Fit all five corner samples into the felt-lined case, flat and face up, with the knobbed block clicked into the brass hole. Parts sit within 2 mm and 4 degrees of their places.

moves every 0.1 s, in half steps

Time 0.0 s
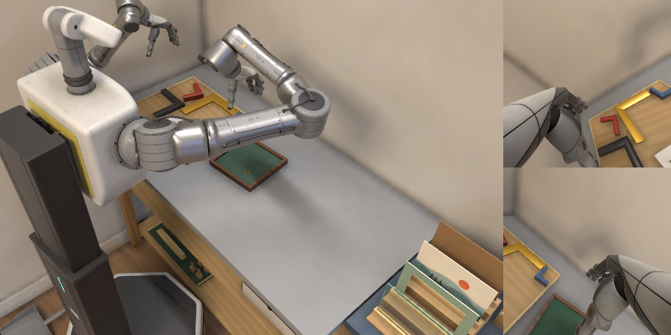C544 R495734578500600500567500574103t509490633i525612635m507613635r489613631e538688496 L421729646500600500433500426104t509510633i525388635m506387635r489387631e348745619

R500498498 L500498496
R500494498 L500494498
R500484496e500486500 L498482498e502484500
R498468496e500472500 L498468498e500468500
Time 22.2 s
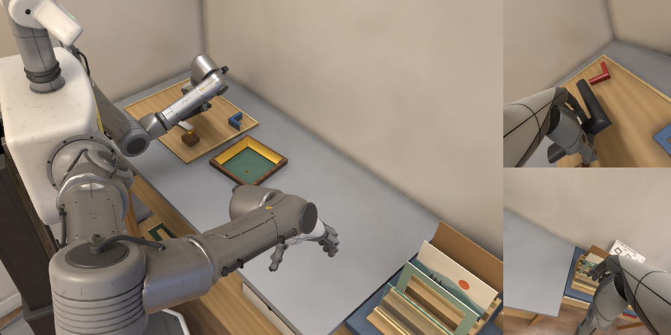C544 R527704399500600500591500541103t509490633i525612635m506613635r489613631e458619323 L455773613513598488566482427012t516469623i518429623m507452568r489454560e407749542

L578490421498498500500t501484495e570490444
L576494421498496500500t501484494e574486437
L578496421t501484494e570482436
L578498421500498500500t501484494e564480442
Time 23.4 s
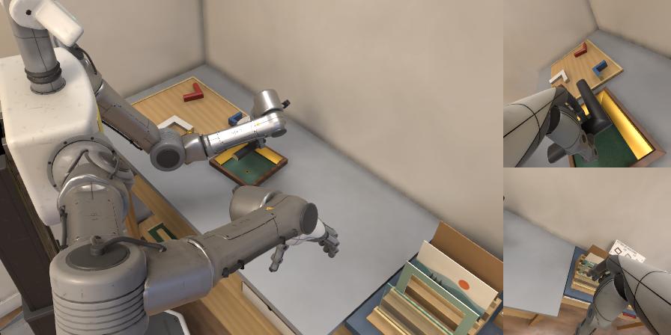C544 R527704399500600500591500541103t509490633i525612635m506613635r489613631e458619323 L507775562514598488572482433012t516469622i518429623m507452568r489453560e440736515

L553530445498498498500t501484495e528476507
L531538467t501484495e515488515
L509540489t501484495e502498520
L498532502t501484494e496504520
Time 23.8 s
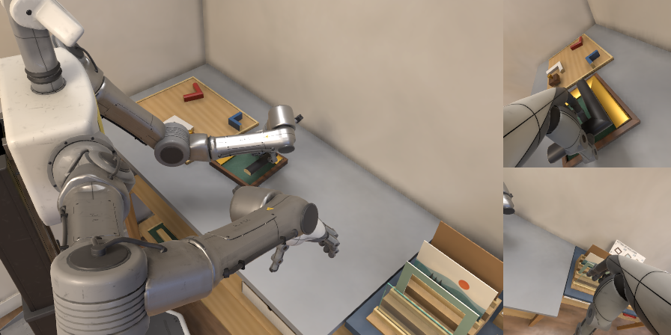C544 R527704399500600500591500541103t509490633i525612635m506613635r489613631e458619323 L516781554514598488572482433012t516469623i518429623m507452568r489453560e443733517

L496520504t501484494e497502514
L496510502t501484494e499500512
Lt501484495e501498512
Lt501484495
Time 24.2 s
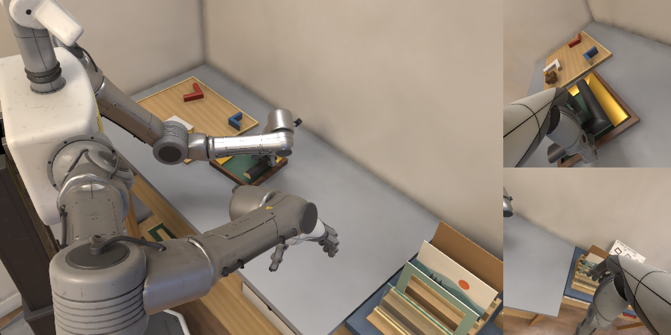C544 R527704399500600500591500541103t509490633i525612635m506613635r489613631e458619323 L516786554514598488572481434012t516469622i518429623m507452568r489453560e442734520

L496498502t501484495
Lt501484494
Lt501484494
L498500502t501484494
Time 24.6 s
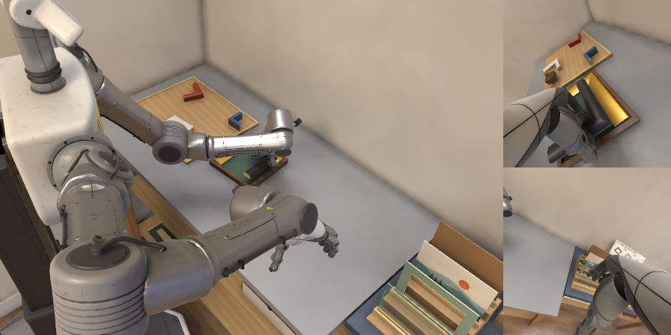C544 R527704399500600500591500541103t509490633i525612635m506613635r489613631e458619323 L515786554515598488572481433012t516469622i518429623m507452568r489453560e442734520

L498510500500498504500t501484495
L496518498499498508500t500484495e517484510
L496518498499498508500t500484495e513488513
L496514502t500484494e507494513
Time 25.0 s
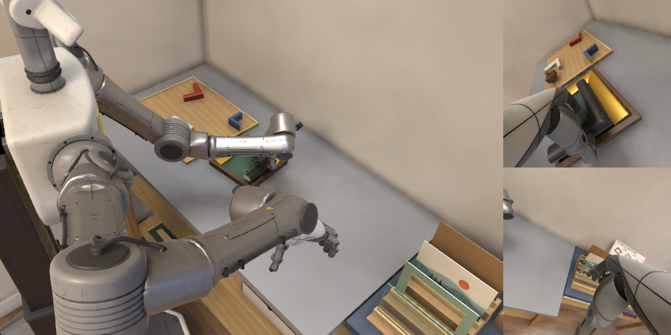C544 R527704399500600500591500541103t509490633i525612635m506613635r489613631e458619323 L515789553511599487574483434012t516469623i518429623m507452568r489453560e444733521

L496512502t500484494e503498510
L496510500t500484494e501496510
L500506500t500484495e505492511
L504502502500500498500t500484495e507490511
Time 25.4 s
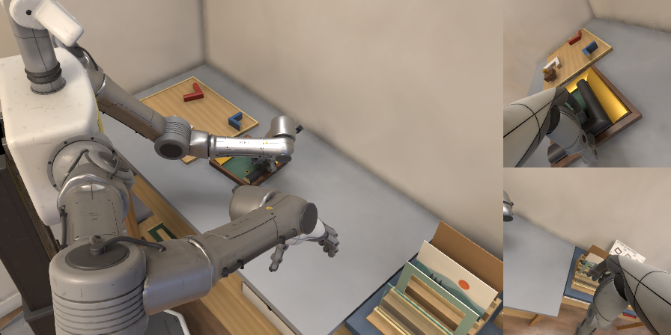C544 R527704399500600500591500541103t509490633i525612635m506613635r489613631e458619323 L515791553510599487574484435012t516469622i518429623m507452568r489453560e444732524

L502502504501500492500t500484495e491506511
L496504502499500486500t500484494e475520510
L494502501499500488500t500484494
Lt500484494
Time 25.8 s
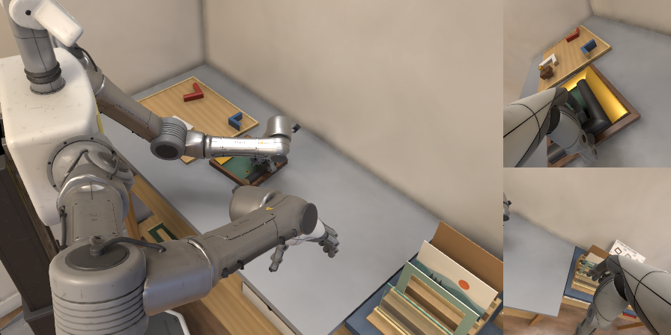C544 R527704399500600500591500541103t509490633i525612635m506613635r489613631e458619323 L515792554517598488573479435012t516469623i518429623m507452568r489453560e440736525

Lt500484495i503516494
L498498500t500484495
Lt500488496i502512496
Lt500496499i501504499
Lt500501500i500500499
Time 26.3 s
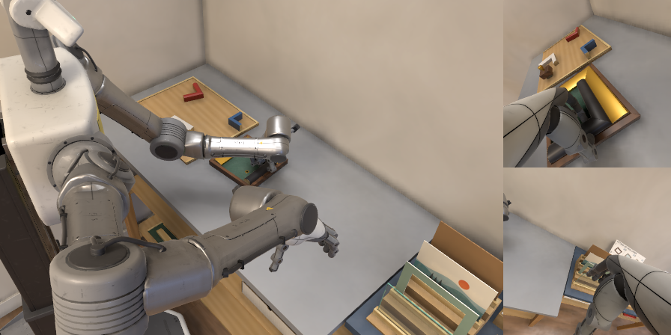C544 R527704399500600500591500541103t509490633i525612635m506613635r489613631e458619323 L515792554517598488573479435012t516469623i518429624m507452568r489453560e440736525

Li500499500
Lt500501500
Lt500502500i500499500
Lt499503500i499497500
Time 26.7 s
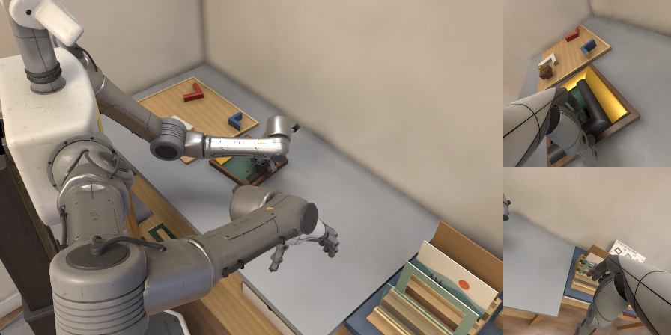C544 R527704399500600500591500541103t509490633i525612635m506613635r489613631e458619323 L516792554517598488573479435015t516470623i518427624m507452568r489453560e440736525

Lt499506499i499495499m500501504r500501503
Lt499504499m500501507r500503506
Li500499500m500502508r500503507
Lm500500507r500502507
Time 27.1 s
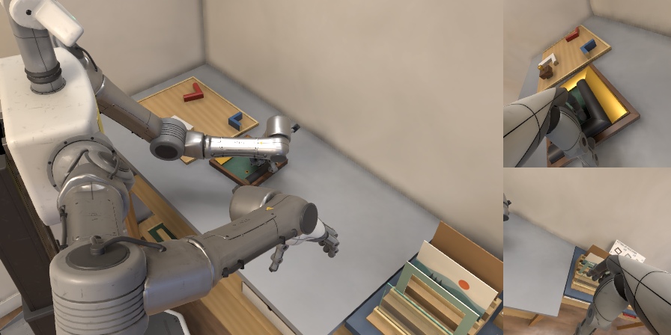C544 R527704399500600500591500541103t509490633i525612635m506613635r489613631e458619323 L516792554517598488573479435021t515475622i517423623m507454576r489456567e440736525

L498486502m500500505e503496508
L496472502r500500503e503496512
L496456502
L496450502500500500500e507494493
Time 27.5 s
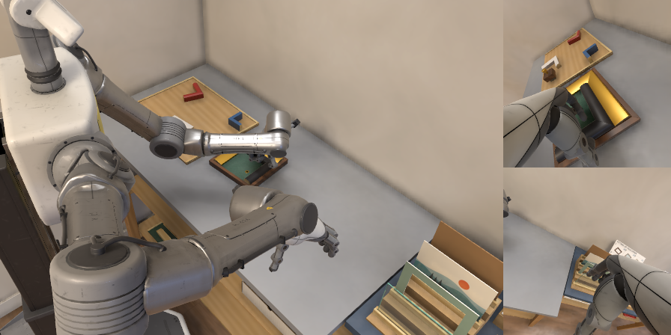C544 R527704399500600500591500541103t509490633i525612635m506613635r489613631e458619323 L515787554517598488573479434021t515475622i517423624m507453580r489457571e439736527

L491454505e511496469
L487468507502500502500e512498455
L487484505e509498469
hold
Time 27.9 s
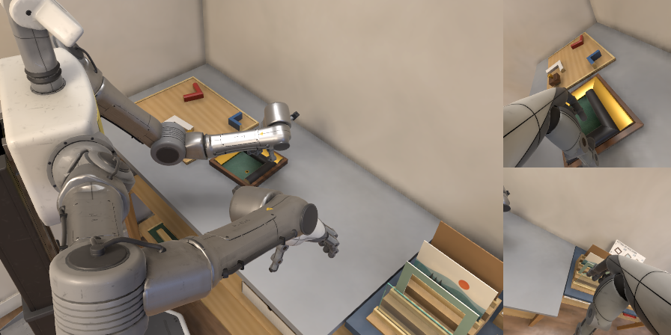C544 R527704399500600500591500541103t509490633i525612635m506613635r489613631e458619323 L514780555517598488573480434021t515475622i517423624m507453580r489457571e440736521

hold
hold
hold
Lt499503504i500496505m500500505
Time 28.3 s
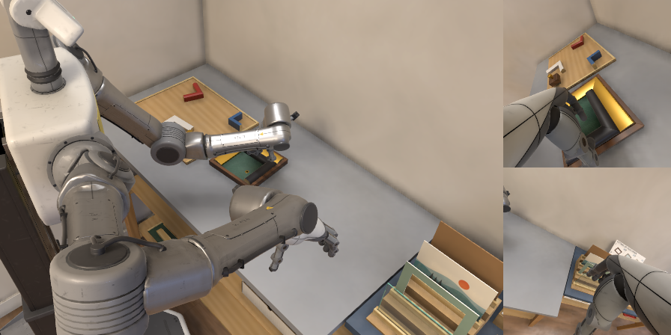C544 R527704399500600500591500542103t509490633i525612635m506613635r489613631e458619323 L514780555516598489573480434021t515475622i517423624m507453580r489457571e440736520

Lt497512510i502484511m499498522
Lt495524512i504473511m498476545
Lt495528507i505475506m500442547
Lt496522501i506484500m501440529
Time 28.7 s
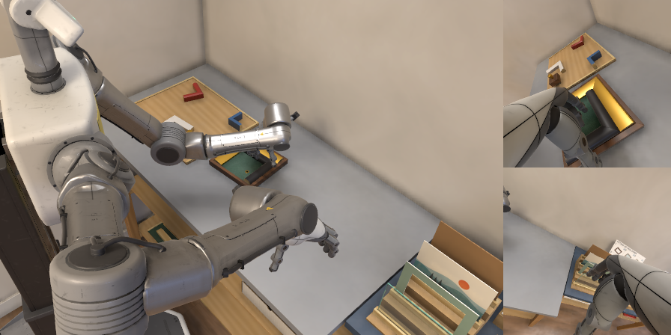C544 R527704399500600500591500541103t509490633i525612635m506613635r489613631e458619323 L514780555516598489573480434084t510503635i522393636m505414634r489457571e440736520

Li505492499
Lm501485500
hold
L496496502t501496501i500501501m500502500
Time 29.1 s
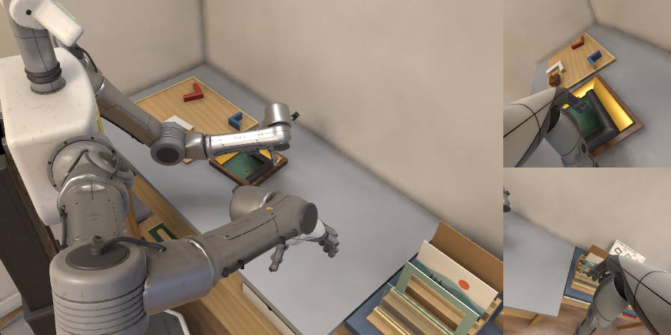C544 R527704399500600500591500541103t509490633i525612635m506613635r489613631e458619323 L514780555516598489573480434104t509510633i525389635m507388636r489457571e440736520

L489488507t501492501i500504500m500507500e506496482
L476480516502500502500t502489501i500507500m500510500e505498466
L462474524502500504500t502489500i500509500m500510500e500502458
L457476528504500504500t502490500i500509500m500510500e497504468
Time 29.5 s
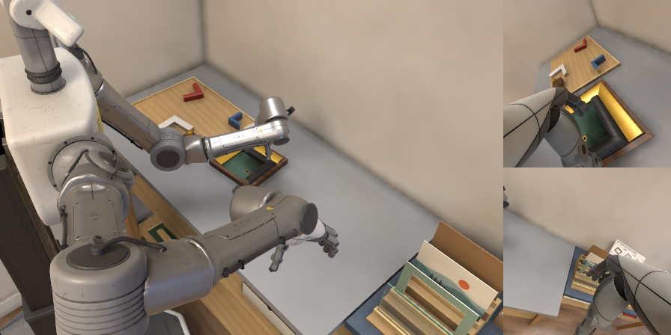C544 R527704399500600500591500541103t509490633i525612635m506613635r489613631e458619323 L508776559515598489573482434081t511496634i525398636m507400636r489457571e440736515

L470484519t502490500i500510500m500510500e500500482
Lt502490500i500510500m500511500
Lt502489500i500511500m500511500
Lt502490500i500511500m500511500
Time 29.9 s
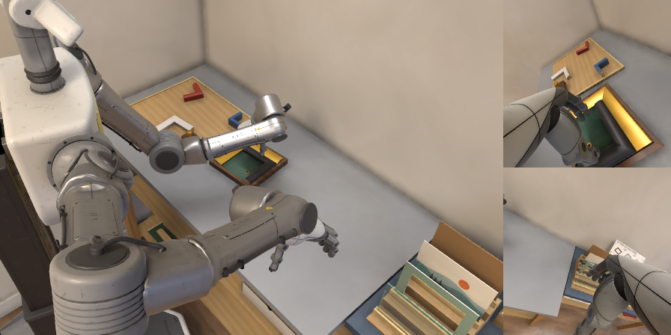C544 R527704399500600500591500541103t509490633i525612635m506613635r489613631e458619323 L506775560514599490573483434054t513483634i525412636m507414636r489457571e440737512

Lt501491500i500511500m500511500
Lt500497500i500505500m500506500
Lt500498500i500505500m500504500
Lt500498500i500504500
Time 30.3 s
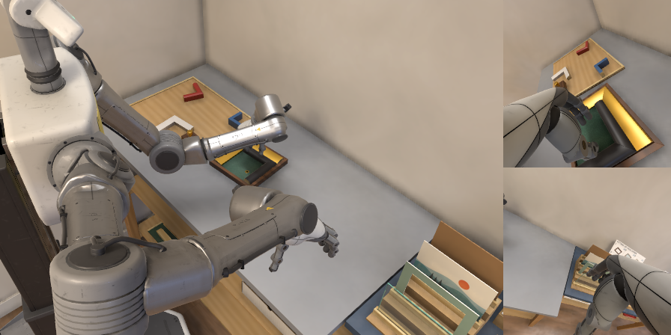C544 R527704399500600500591500541103t509490633i525612635m506613635r489613631e458619323 L506775560514599490573483434041t514478634i525420636m507422636r489457571e440737512

Li500502499m500503499
L496498502t500501500i500501500m500500499
L489498507500508500500t500499500i500501500m500501500
L481498512500518500500t501491498i500505499m500503499r500500499e478518516
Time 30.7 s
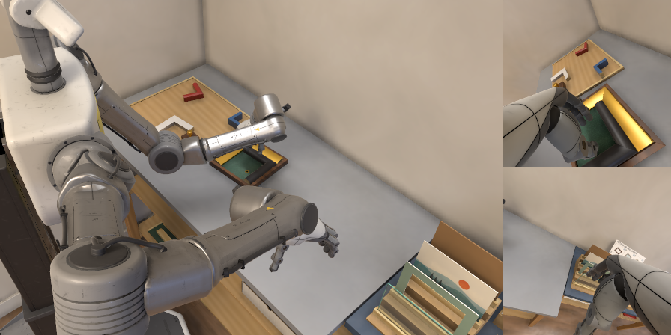C544 R527704399500600500591500541103t509490633i525612635m506613635r489613631e458619323 L505775561513599490571483431037t514476634i525423635m507424635r489457571e439737513

L468496521500530500500t500499500i500501500m500499500r500500501e459530530
L459494528500542500500t500501500r500500501e441538547
L450494537500552500500e421542571
L444496541500560500500e408540584
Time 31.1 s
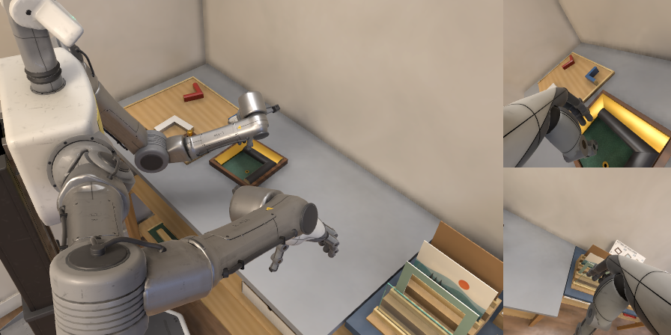C544 R527704399500600500591500542103t509490633i525612635m506613635r489613631e458619323 L497774567509599487546484412036t514475634i525424635m507423635r489457572e426745522

L440496543500566502500e405534575
L438494542498566502500e406526563
L440494541498566500500e406520559
L440494543500566500500e404512561
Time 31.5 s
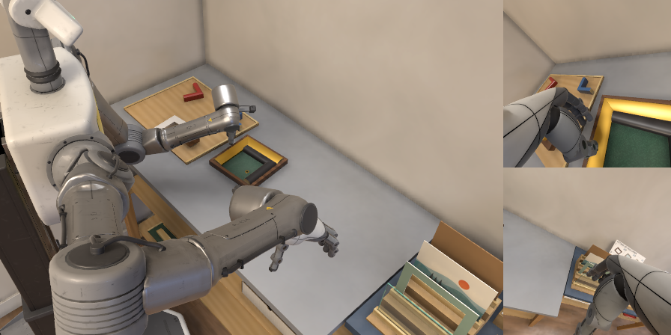C544 R527704399500600500591500541103t509490633i525612635m506613635r489613631e458619323 L484773575501599485500485401036t514475634i525424635m507423635r489457572e406751536

L440494543500566500500e402506561
L440494543498564498500e402496561
L438496542498564498500
L438496542500564500500
